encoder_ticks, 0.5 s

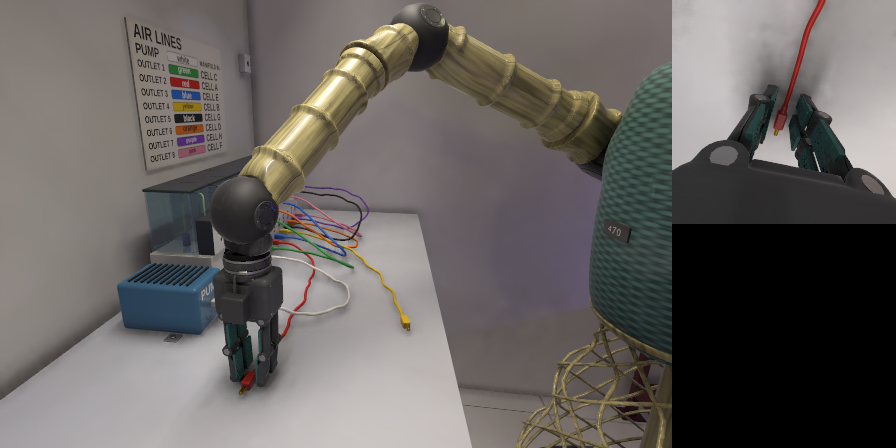R joints 117 -5 41 76 -42 -55 -23, 809 159 24, 0 0 -100, -97 24 0, 27. Torso joints 528. Base. Camera 689 629 379, 0 -96 -29, -100 0 1
3384,1989,2510,2918,1569,1423,1785,27,528,0,0,2048

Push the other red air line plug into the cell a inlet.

3379,1986,2506,2917,1567,1430,1786,0,528,0,0,2048
